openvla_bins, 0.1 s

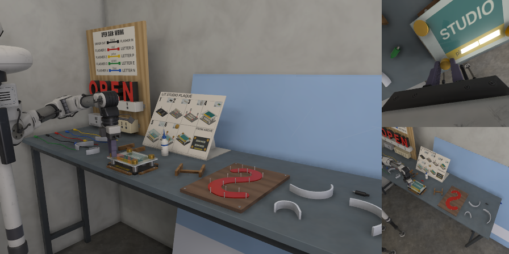R -323 108 1229, 2 98 21, 53 17 -83, 24. Base. Camera 406, -2 -98 -21

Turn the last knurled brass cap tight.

128 128 128 128 128 128 32 128 128 128
